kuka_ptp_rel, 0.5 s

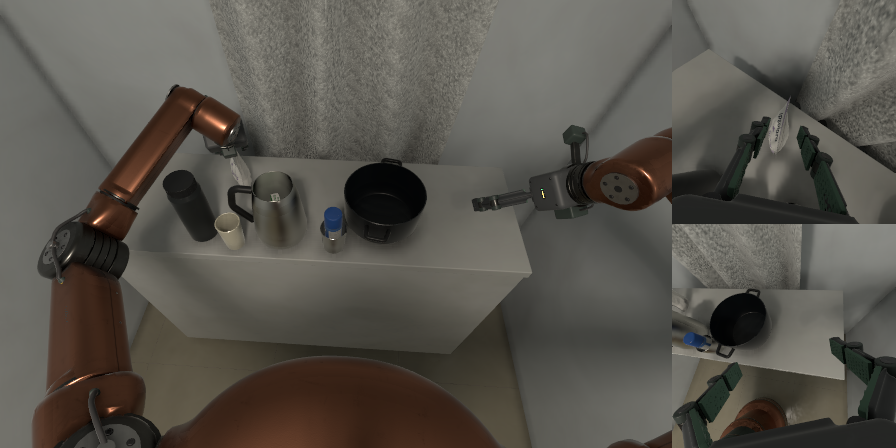R joints 45 83 -19 110 -93 77 16, 562 -318 293, 54 21 -82, 36 -93 0, 138. L joints 63 49 -36 71 -138 80 45, 802 345 171, 58 22 -79, 36 -93 0, 50. Torso joints 473. Camera 75 4 848, 58 4 -81, 6 -100 0

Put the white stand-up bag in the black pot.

R: PTP_REL {A1 -0.05, A2 0.05, A3 0.04, A4 0.05, A5 0.03, A6 -0.03, A7 0.01}
L: PTP_REL {A1 -0.18, A2 -1.66, A3 -0.47, A4 -4.35, A5 -0.93, A6 -3.58, A7 -1.27}
L: GRIP(0.0)
